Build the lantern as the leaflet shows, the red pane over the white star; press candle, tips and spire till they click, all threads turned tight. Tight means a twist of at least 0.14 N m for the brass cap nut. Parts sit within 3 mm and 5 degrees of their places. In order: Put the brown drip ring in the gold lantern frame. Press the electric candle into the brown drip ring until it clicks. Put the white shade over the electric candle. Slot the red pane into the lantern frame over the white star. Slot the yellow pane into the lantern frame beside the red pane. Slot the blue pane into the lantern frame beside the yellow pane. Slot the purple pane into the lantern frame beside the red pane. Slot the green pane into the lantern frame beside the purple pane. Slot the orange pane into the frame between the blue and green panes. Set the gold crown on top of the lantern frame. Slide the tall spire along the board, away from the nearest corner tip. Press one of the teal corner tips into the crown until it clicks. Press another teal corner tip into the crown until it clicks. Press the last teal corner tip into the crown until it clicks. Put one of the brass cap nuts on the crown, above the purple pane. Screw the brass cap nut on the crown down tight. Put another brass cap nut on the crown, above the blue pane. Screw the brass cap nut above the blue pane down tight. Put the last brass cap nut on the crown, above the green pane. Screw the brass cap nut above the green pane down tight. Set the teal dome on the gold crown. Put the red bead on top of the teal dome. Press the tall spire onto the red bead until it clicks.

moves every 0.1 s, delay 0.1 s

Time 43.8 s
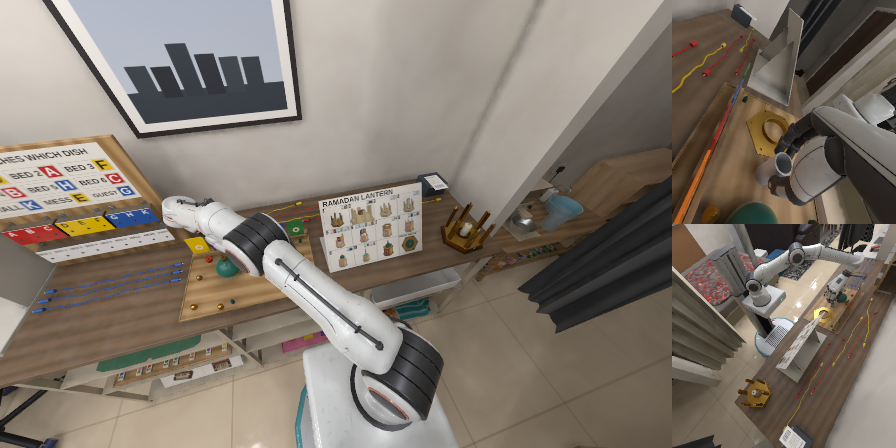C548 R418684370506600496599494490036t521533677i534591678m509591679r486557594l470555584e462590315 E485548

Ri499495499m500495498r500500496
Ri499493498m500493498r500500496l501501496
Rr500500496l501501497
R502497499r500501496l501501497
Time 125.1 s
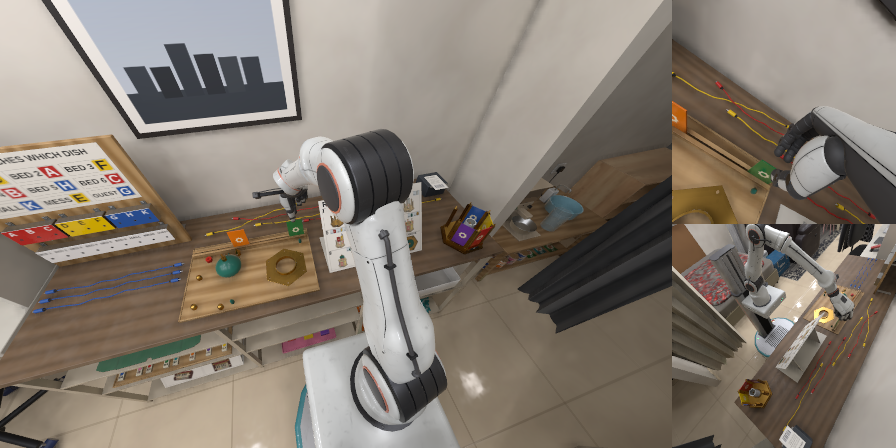C548 R455666412501600495476506597022t521545676i533588678m509588678r486557594l470556584e508544307 E485548

R504524499t500505500i500496500m500496500
R503520498t500505500m500496500
R502512498t500504500i500496500m500496500
Rt500504500i500496500m500496500
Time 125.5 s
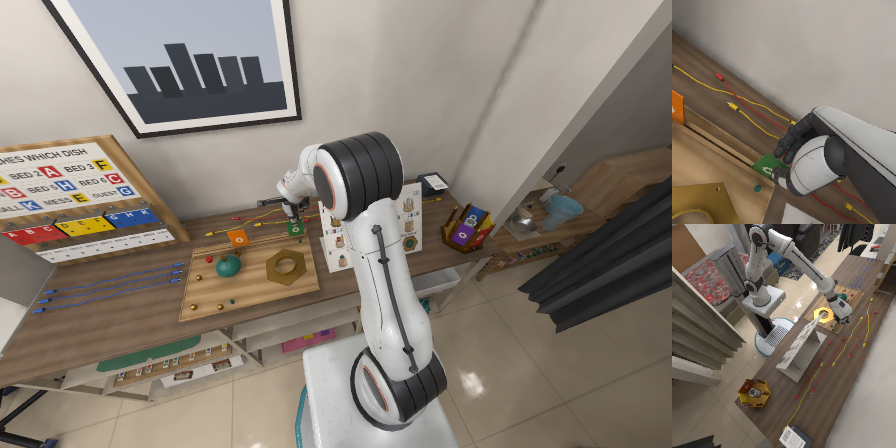C548 R456676411501600494476506597014t521549677i533584678m509585678r486557594l470556584e507547311 E485548

R501499500t500504500i500496500m500496500
Rt500504500i500496500m500496500
Rt500504500i500496500m500496500
Rt500504500i500495500m500496500
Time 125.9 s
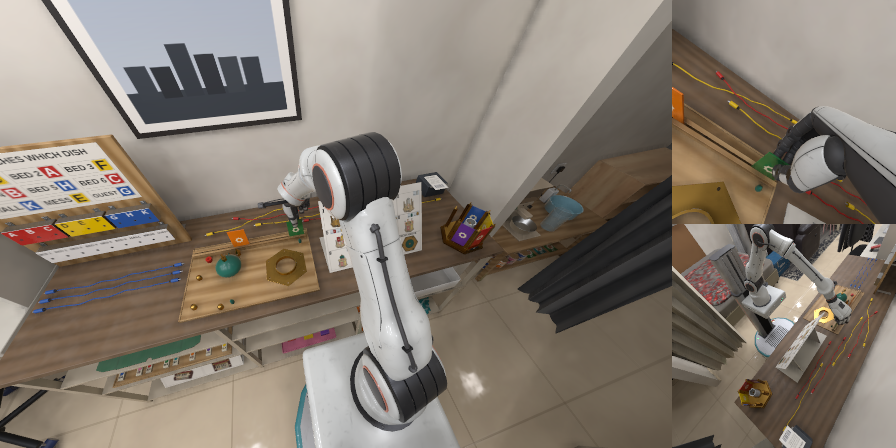C548 R456677412501600494476506597004t522554677i534580678m509580678r486557594l470556584e506547312 E485548

Rt500502500i500495500m500495500
Rt500504498i500498499m500499499
Rt501514495i498495497m500496497r500500497l500500498
Rt502523491i497492496m499492495r500500496l501500496
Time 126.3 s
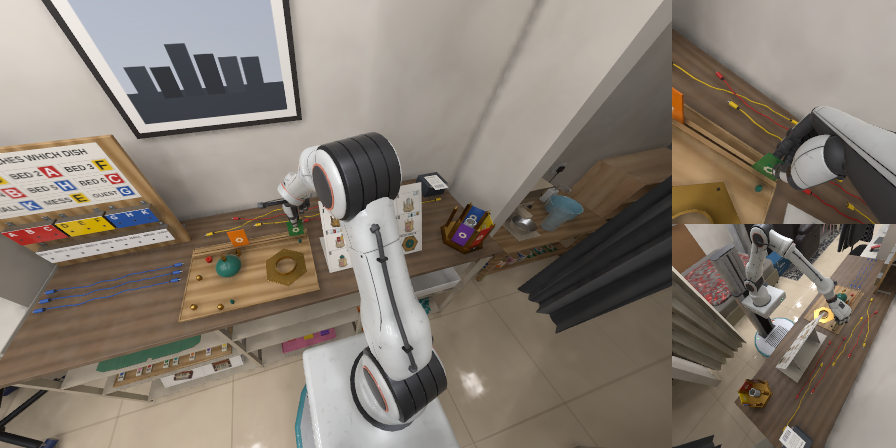C548 R456676412501600495476506597000t522555677i534576678m509576678r486557594l470556584e506547312 E485548

Rt502524491i497489496m499490495r500500496l501501496
R502499499r500500496l501501496
Rr500500496l501501497
Rr500501496l501501497
